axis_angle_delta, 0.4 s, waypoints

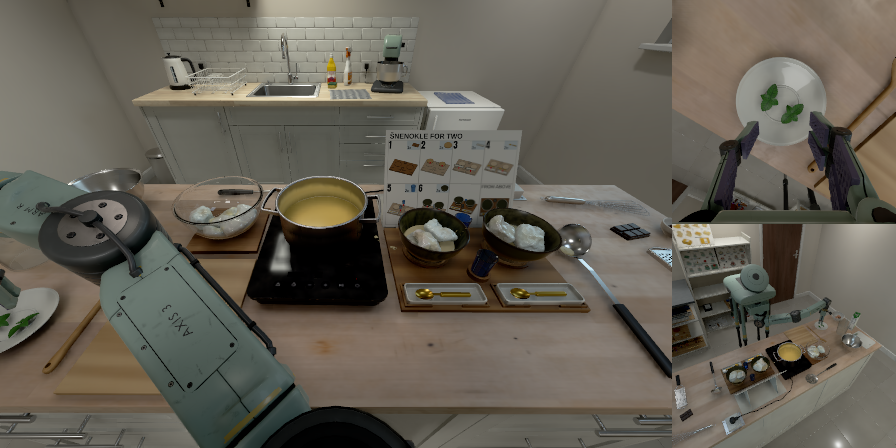R 470 610 84, 0 -1 -100, 60 -80 1, 63. Base. Head 0 40. Camera 241 0 459, 76 0 -64, 0 -100 0

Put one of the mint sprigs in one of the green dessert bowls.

position: 1.1 -0.9 -5.8; rotation: -0.08 -0.02 -1.00 25.3; gripper: 3.5
base: 0.0 0.0 0.0
